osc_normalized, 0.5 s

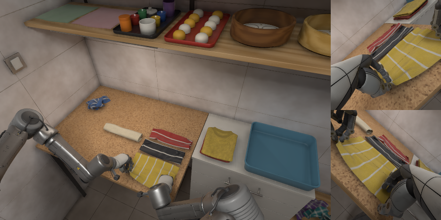R 557 -135 821, 0 0 -100, 98 19 0, 39, tips 14 23 135, 25 78 136, 7 78 136, -11 44 71. L 579 92 830, 0 0 -100, -99 16 0, 0, tips 18 -49 133, 25 -64 134, 4 -52 136, -11 -47 60. Base. Camera 176 -370 1806, 64 33 -69, 41 -91 -5

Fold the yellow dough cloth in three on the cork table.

[0.000, 0.003, -0.025, 0.000, 0.000, 0.000, 0.25, 0.000, 0.000, 0.000, 0.000, 0.000, 0.000, 0.000, 0.000, 0.000, 0.000, 0.000, 0.000, 0.000, 0.000, 0.000, 0.000, 0.000, 0.000, 1.00, 0.000, 0.000, 0.000, 0.000, 0.000, 0.000, 0.000, 0.000, 0.000, 0.000, 0.000, 0.000, 0.000, 0.000, 0.000]
